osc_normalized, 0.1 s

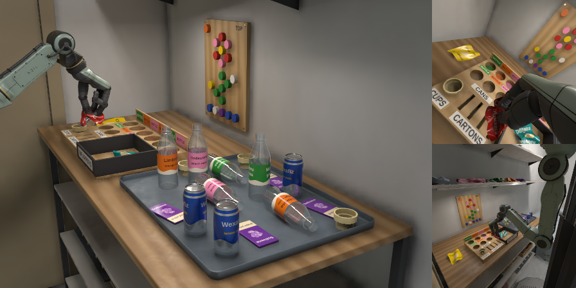R 421 -168 137, -10 8 -99, 88 -46 -13, 0, tips 19 46 149, 30 59 150, 8 55 149, -13 52 67. Base. Camera -825 -1163 523, 87 38 -31, 40 -92 0

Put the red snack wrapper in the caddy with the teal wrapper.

[-0.081, -0.107, -0.043, -0.014, -0.022, 0.014, 1.00, 0.000, 0.000, 0.000, 0.000, 0.000, 0.000, 0.000, 0.000, 0.000, 0.000, 0.000, 0.000, 0.000, 0.000, 0.000]
